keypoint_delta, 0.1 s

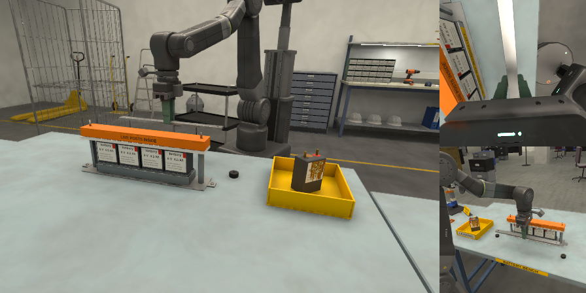R -160 194 796, 0 100 0, 25 0 97, 21. Base. Camera 321, 1 33 94, 100 -3 0

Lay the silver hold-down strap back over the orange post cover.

R487475454507499521496499480
